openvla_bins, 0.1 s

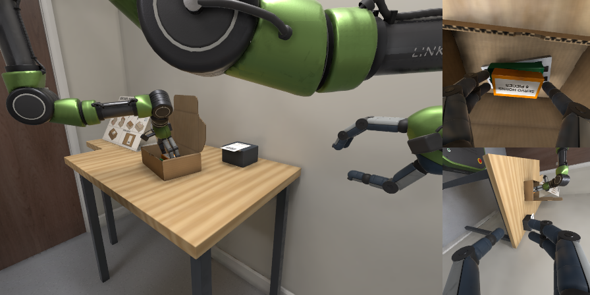R 225 19 371, -54 26 80, -29 -95 11, 39, tips 0 -29 145, 12 28 147, -12 27 146. L -213 37 881, 18 90 39, -61 -21 76, 87, tips 0 53 145, 12 -52 146, -12 -51 147. Base. Camera 325, 0 -96 -28

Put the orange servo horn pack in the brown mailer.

126 126 132 129 127 122 76 128 129 128 128 127 128 128 128 128 128 124 127 128 128 128 174 128 128 128 128 128 128 128 128 128 128 128 128
